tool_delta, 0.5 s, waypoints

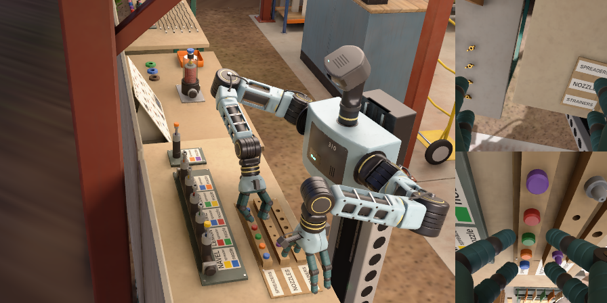R 141 1112 1366, 16 88 -46, 94 0 34, 27, tips 18 -22 131, 19 21 131, -19 21 131, -19 -21 131. L 234 951 976, 0 100 0, -45 0 89, 112, tips 19 66 131, 19 -66 131, -19 -66 131, -19 66 131. Base. Camera 2076, 2 54 84, 100 -5 0

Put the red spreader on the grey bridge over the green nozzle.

R507502536500500500499t500500500i500500500m500500500r500500500 L500500500 B500500500
